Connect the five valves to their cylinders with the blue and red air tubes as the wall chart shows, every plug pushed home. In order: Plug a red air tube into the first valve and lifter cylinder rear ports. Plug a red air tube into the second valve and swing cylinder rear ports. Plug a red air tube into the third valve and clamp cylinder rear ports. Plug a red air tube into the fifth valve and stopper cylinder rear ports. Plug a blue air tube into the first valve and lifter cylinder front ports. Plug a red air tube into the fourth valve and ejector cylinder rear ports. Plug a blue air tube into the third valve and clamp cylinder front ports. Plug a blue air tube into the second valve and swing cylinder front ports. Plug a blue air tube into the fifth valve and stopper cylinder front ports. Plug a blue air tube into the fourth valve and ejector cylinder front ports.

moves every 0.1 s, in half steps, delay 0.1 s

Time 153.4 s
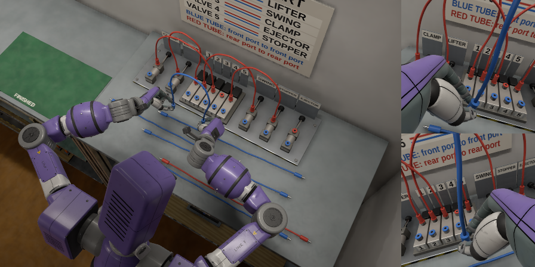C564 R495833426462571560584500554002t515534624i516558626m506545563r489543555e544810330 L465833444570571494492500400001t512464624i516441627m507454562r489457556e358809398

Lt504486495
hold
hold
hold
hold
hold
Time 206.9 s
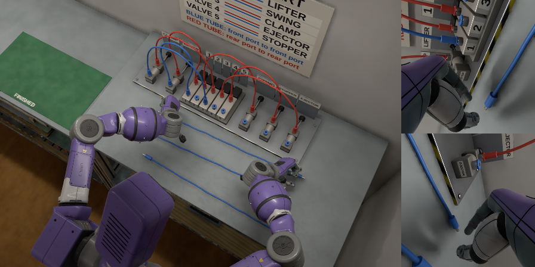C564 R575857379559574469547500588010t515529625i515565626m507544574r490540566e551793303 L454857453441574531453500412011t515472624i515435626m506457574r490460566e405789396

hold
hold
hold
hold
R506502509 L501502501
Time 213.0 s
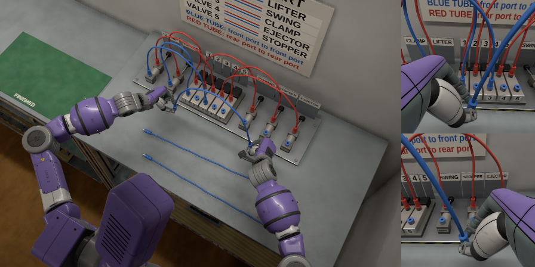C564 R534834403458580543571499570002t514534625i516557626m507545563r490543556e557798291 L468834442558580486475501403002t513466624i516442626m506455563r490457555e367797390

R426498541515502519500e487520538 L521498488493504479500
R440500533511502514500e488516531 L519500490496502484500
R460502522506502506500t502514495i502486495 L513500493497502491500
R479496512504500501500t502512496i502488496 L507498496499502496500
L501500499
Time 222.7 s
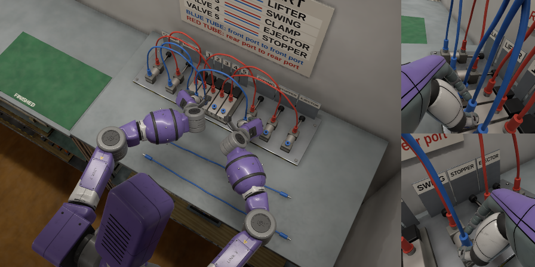C564 R534849436480573565597505524012t513527624i515565626m507544566r490540560e536810325 L487849464539572557583499444011t514472624i515435625m507456565r490459560e421808394

R503494489t501501500r500500504 L496496493r500500504
R509484472i500499500m500500502 L489490483i500501500m500500502r500500503
R515470449t501500500m500500502e542480457 L476478473e462482509
R520456434m500500502r500500501e550472443 L465470464m500500502e450476512
R523456420493496493500m500500502e551466437 L455462465497508511500m500500502
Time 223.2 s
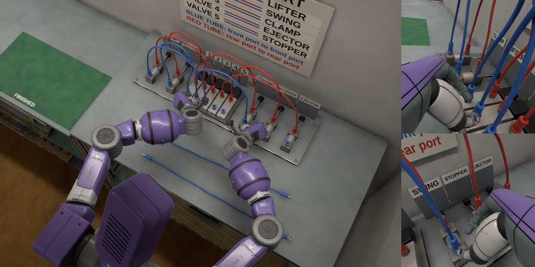C564 R536845429480573565597505524011t515528624i515565626m506543571r490540565e541808320 L484846460539572558583500444011t514472624i515435625m507457570r490459566e417807395

R523468411479488484500m500500502 L450464468492520527500m500500502
R524484410469484477500m500500502 L450470468489530538500m500500502
R524494410464480474500 L453482460489534546500m499500502
R524502413462480472500 L460494453489536549500m499500502
R526506411461480471500e521468452 L464502448489538549500e459474498
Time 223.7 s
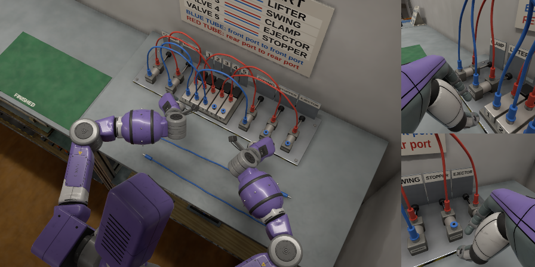C564 R543840405487588547593495535010t515529625i515565626m506543573r490540566e551800304 L471839450528585545567517427011t514472624i515435625m506457573r490459566e402799397

R524508410461478471500e518468452 L464506446488538548500e463470497
R523508411461478471500 L464508446488536548500
R524510413461480471500 L467508446489536549500
R524512413461480471500 L470510446488538551500
R523510414462480472500 L470508446488536548500
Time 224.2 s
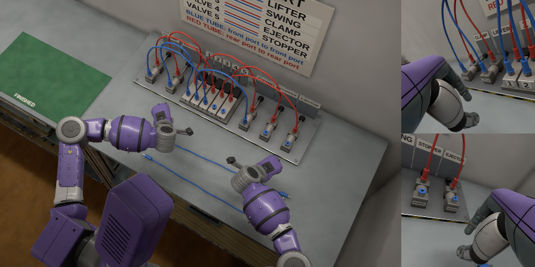C564 R549842381506599514583487554010t515529625i515565626m506543574r490540566e556793292 L461841435500595532527531409011t514472624i515435625m506457574r490459566e393793396

R523510411462480472500 L467512443488536548500
R523510411461480471500e508486456 L467512443489536549500e487480496
R523512411461480471500e506486458 L467512443489538549500e492478494
R521512413462482472500 L470512446489536549500e499478496
R521512413462480472500 L468518444489536549500e500482497
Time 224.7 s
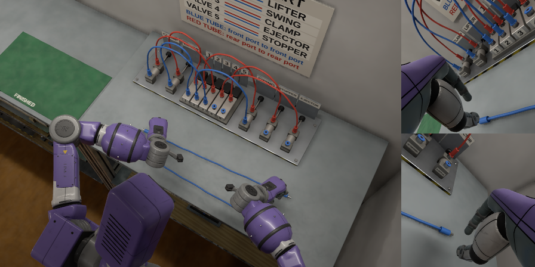C564 R556845357531594485568489573010t515529625i515565626m506543574r490540566e558791280 L451844420469591529483524405011t514472624i515435625m506457574r490459566e389788395

R521516413464480471500 L471526444488536548500
R520524414464480471500 L473532449488536548500
R517536425469486477500 L477540459491528539500
R515550441480490486500 L484546469494518525500
R511554462490496493500 L490544481496510513500
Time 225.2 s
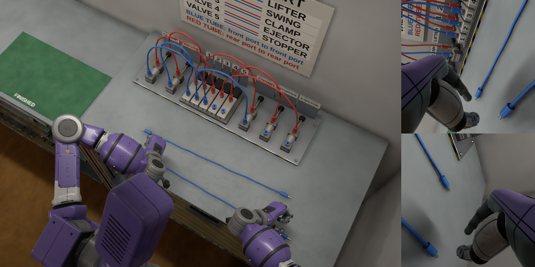C564 R562850335555576466554498584010t515529625i515565626m506543574r490540566e559793268 L443852408445576535450503414011t514472624i515435625m506457574r490459566e391787395

R505548482 L496536493
R501530496497500500500 L499524499
hold
R500502500
hold
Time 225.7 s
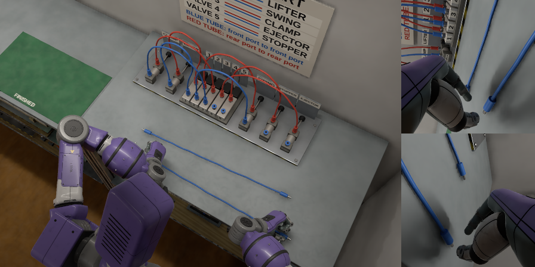C564 R563859332557574465552500585010t515529625i515565626m506543574r490540566e560797266 L442858406443574535447500415011t514472624i515435625m506457574r490459566e393791396

hold
R499516501503500494500e500500511 L501516501506500500500e514506500
R494536503506500489500 L501538499513500502500
R494546503506500489500 L503548497513500502500
R497544500503502492500 L501544499510500502500
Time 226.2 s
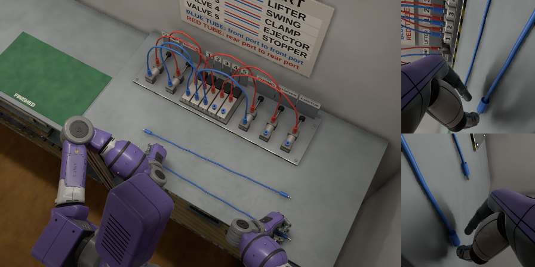C564 R562863332561572467552496585010t515529625i515565626m506543574r490540566e560798269 L442863406443572539447504415011t514472624i515435625m506457574r490459566e396793396

R499530499 L500528500
R500514500501500499500 L500514500
Rt504499500 L500506500t504500501
R501508499t505499501
Rt506501501i500498500 Li500501500
Rt505504501i501494500 Lt504495500i501505500
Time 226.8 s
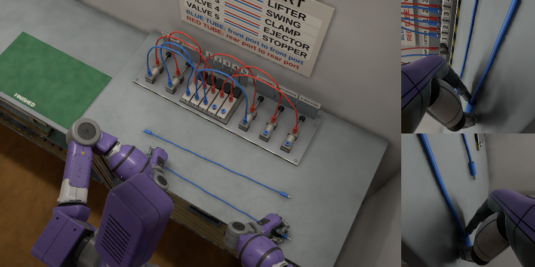C564 R562867332563570467553492585010t511529624i515565626m506543574r490540566e560801272 L443867406442570541447507415010t511471624i515435625m506457574r490459566e400797397

Rt505505500
Rt504507500i501493500 Lt504495500i501506500
Rt504507500i501491499 Lt503495500i501508499
Rt504506500i501491499 Lt503495500
Rt503506500i501489499 Lt503495500i501509499
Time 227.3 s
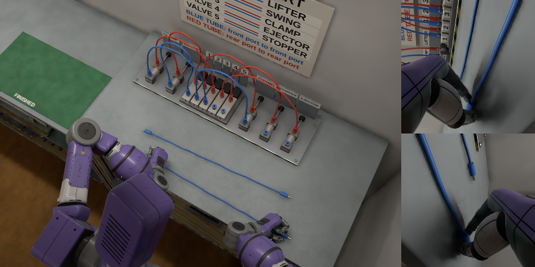C564 R562867332563570468552492585003t512535625i515562627m506543574r490540566e560801272 L443867406443570542447507415003t512466624i515438626m506457574r490459566e400797397

Rt504502500i502489499 Lt503495500
Rt504508498i502487496r500500499 Lt503494498i501510497
Rt505517494i504479492m500500497r500500497 Lt504485495i503518493m500500497r500500497
Rt506526489i506471487 Lt505477490i505526488
R500502497499500504500m500500497r500500497 L499498499497500497500t505477490i505526488r500500497e496492499
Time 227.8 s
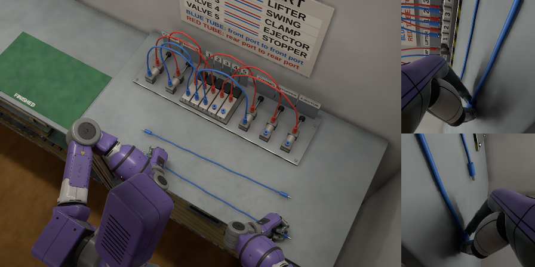C564 R562867332563570468552492585000t512537625i515560627m506543572r490540564e560801272 L443867406443570542447508415000t513463624i515440626m506457573r490459565e400797397

R499492496501502507500t505525490i506470487m500500497r500500497 L500488497496500496500t505477490i505527488m500500497r500500497
R499478499505506511500m500500497 L501476499493496490500t504477491i504525489m500500497
R499468501510510516500t505521492i505475490m500500497r500500497 L503468500490490484500t504484495i503517494r500500497
R500464503512516519500t503514496i503482494m500500497r500501497 L501464501489482480500t503489497i500512496m501500497r500500497
R500462503514522520500t503513496i503484494m500500497 L501462501488478479500m501500497
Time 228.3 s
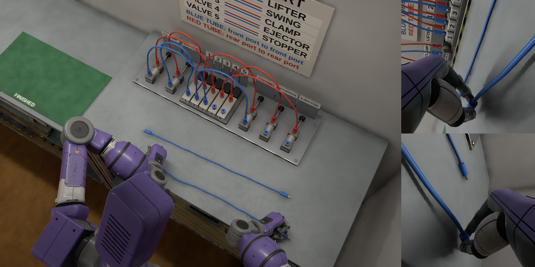C564 R562863332555577468557493582000t512537625i515559627m506543568r490540560e560800268 L443862406447577535452507413000t512464624i519442626m506457569r490459560e396794397

R501460501517522523500m500500497r500501497 L500460503486476474500t505488497r500499497
R503458500521520524500m500500497r500501498 L500458503488478470500t504487496i502512496m500500497e455482491
R501458499522512526500t503515495i502485495r500501498e495488452 L499458501489486469500e446480488
R500456500524506527500 L500456500488494467500m500499497r500499499
R503458506525502526500m500501499r500501499 L503458503486500466500
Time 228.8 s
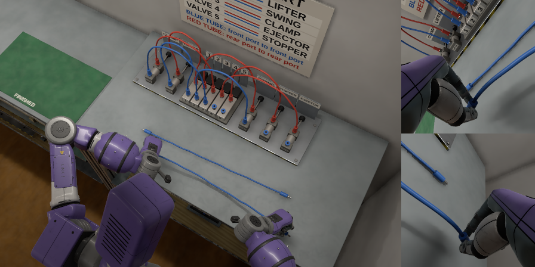C564 R561853333532592476571494570000t512536625i516559626m506544564r490542556e559797260 L444852406464592518469507405001t514465625i516441626m507456564r490458557e385790395

R507462513526500527500 L507462510488500464500
R509464524526498527500 L514464520488500464500
R512466533526500527500 L519466529486500463500
R513470543526500527500 L525470534486500463500
R516470551528500529500 L530472540488500464500t502486495i502514495r500499499
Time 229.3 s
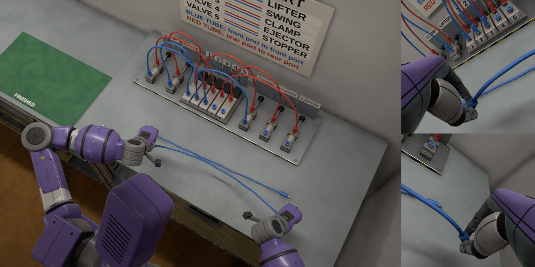C564 R562843339509600498572495569001t512536625i515559627m506545563r490543556e557797249 L448843409495600507471505404001t514465625i516441626m507455563r490458556e369790390

R515474558528500529500i503484495 L536476543488500464500t502483494i502516494
R510480565526500527500t503517494i503481493 L542480543488500464500t502481493i503519493e487506496
R502482574526500527500t503515496i503484495 L550482540489500463500t503478492i504521492e501506501
R492484580525500526500t503517494i503482493 L556484538489498463500t504476490i505523490e511506506
R479486585526500524500t504520493i504479492e506488547 L565486532488498464500t504475490i504525489
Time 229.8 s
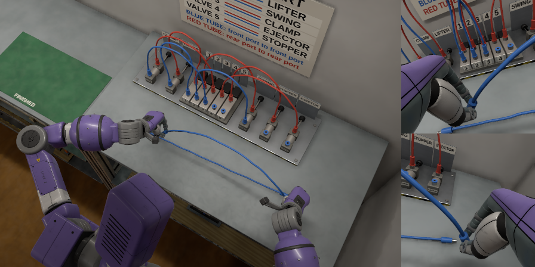C564 R564837357484596522573497568001t512536625i516559627m506545563r490543556e558796253 L461837420526596496472503404000t513464624i517441626m507455563r490457555e365793389

R467490587525502523500t504523491i503477491 L569490525489498466500
R460490586524502522500t505525490i503475490 L572492517492498469500
R455494583521500522500t506527489i501473488 L572496511492498472500
R449496580521500522500t510525489i498474487 L571496507492498472500
R445496578521502522500t513524490 L569498503492498472500
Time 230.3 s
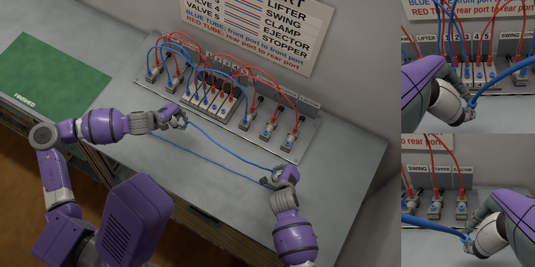C564 R554834380465585540574499567000t506538623i518557627m506545563r490543556e559794267 L480834425551585488475501403000t511464624i517442626m507456563r490457555e373795392

R441498574519502520500t515526490i505474488e495506555 L565500498491498473500t507475490
R445498567520500517500e493508551 L561500497492498474500
R458500554515500513500t513527490i504476490e495508541 L550498499495498480500t508476491i503523490
R475498543508502509500t511527489i505477490 L538498505497498489500t508481493i502518493
R487498527t508523492i504481493m500501499 L523498506t507485495i501514495m500499499
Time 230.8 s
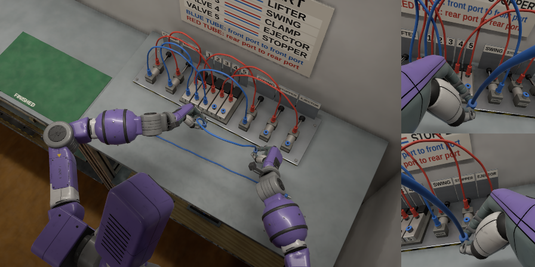C564 R540833397453571552575500566001t513535625i517557627m506545563r490543556e559796281 L495833424568571483476500403000t511464624i517442626m507456563r490457555e382800395

R494500511t505515495i501487495 Lt507488496i501511496
R500500500501500499500t503516495i502487496 Lt505488496
R501500499i499485495 Lt503487496
Rt502515495i502485495 Lt501488496
hold
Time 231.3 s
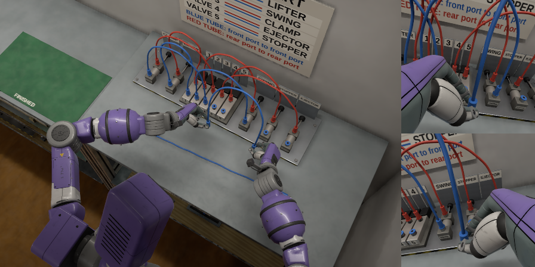C564 R539833400453571553575500566001t516536625i516560627m507546562r490543556e558797284 L497833425569571483477500403001t516464624i516441626m507455562r490457555e384800396

hold
hold
L499502501t500488496i502513496m500500501
Rt500514496
hold
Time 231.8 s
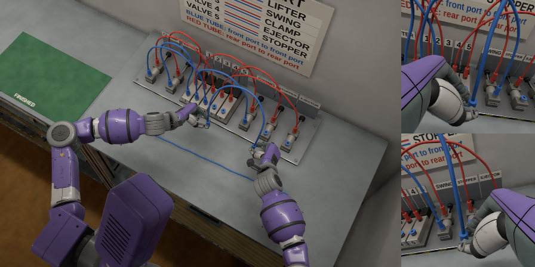C564 R539833400453571553575500566001t516536625i516559627m507546562r490543556e558797284 L497833425569571483477500403001t515464624i516441626m507455562r490457555e384800396

hold
hold
hold
hold
Lt499488496
